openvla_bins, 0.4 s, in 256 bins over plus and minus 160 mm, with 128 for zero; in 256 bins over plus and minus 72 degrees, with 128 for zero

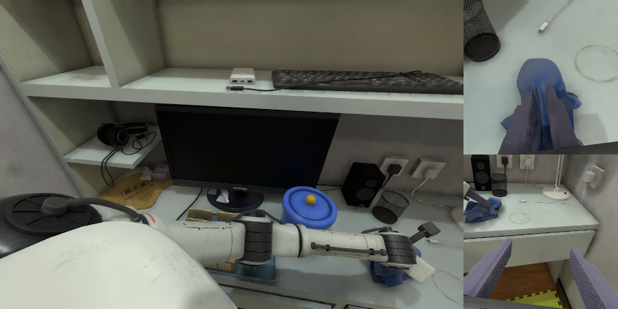R 519 418 83, 42 -10 90, 88 26 -39, 81. L 501 299 565, 64 40 66, 45 49 -74, 17. Base. Head 50 34. Camera 618, 0 -83 -56

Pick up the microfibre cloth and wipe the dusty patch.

128 128 128 128 128 128 161 96 68 80 130 138 128 19 128 128 128 128 128
